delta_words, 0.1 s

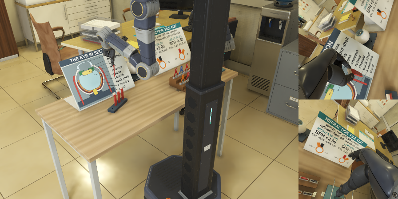R 288 542 1785, 0 100 0, -56 0 83, 96, tips 15 -12 123, 21 106 124, 4 106 125, -13 107 122, -28 104 102. L -232 672 1526, 0 100 0, 5 0 -100, 5, tips 15 -32 125, 15 -60 126, 6 -45 64, -10 -42 57, -22 -41 52. Base. Camera 891, -1 52 85, 100 2 0

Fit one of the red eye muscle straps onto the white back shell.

R left 1 L right 25 down 1 away 34 ccw 4 close 5t501492498i501508498m500500500r500500500l501500500 B500500500
